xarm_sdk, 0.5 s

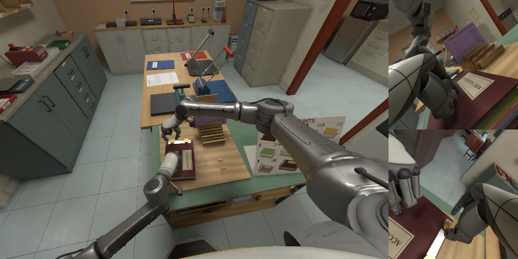R 644 20 975, 0 0 -100, -2 100 0, 20, tips 14 25 134, 17 76 135, 7 47 80, -11 43 71. L 535 -5 929, 53 -24 -82, -74 33 -58, 0, tips 22 -48 87, 19 -51 134, 7 -47 80, -11 -43 71. Base. Head -10 48. Camera 131 -14 1604, 66 -12 -74, -17 -98 0
right.set_servo_cartesian([643.9, 20.0, 974.9, 179.8, 0.1, -178.8])
right.set_gripper_position(162)
right.move_thumb(14.4, 25.2, 134.3)
right.move_index(16.7, 75.6, 135.1)
right.move_middle(7.1, 46.6, 80.0)
right.move_ring(-10.7, 43.2, 71.5)
left.set_servo_cartesian([535.1, -5.0, 928.7, -144.6, -0.1, -114.1])
left.set_gripper_position(0)
left.move_thumb(22.5, -47.6, 86.6)
left.move_index(18.6, -50.8, 134.1)
left.move_middle(6.6, -47.3, 80.3)
left.move_ring(-10.8, -43.1, 71.3)
base.move(0.0, 0.0, 0.0)
head.move(-10.0, 48.0)

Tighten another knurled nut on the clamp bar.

right.set_servo_cartesian([654.5, 21.2, 943.6, 179.8, 0.0, -178.8])
right.set_gripper_position(149)
right.move_thumb(14.7, 26.0, 133.8)
right.move_index(15.5, 74.9, 135.2)
right.move_middle(7.0, 46.6, 80.1)
right.move_ring(-10.7, 43.4, 72.0)
left.set_servo_cartesian([535.9, -3.4, 921.3, -145.2, 0.1, -113.9])
left.move_thumb(22.7, -47.3, 86.8)
left.move_index(18.5, -43.4, 130.9)
left.move_middle(6.6, -47.3, 80.2)
left.move_ring(-10.6, -43.0, 71.2)
base.move(0.3, -0.1, 0.0)
head.move(-10.1, 47.9)
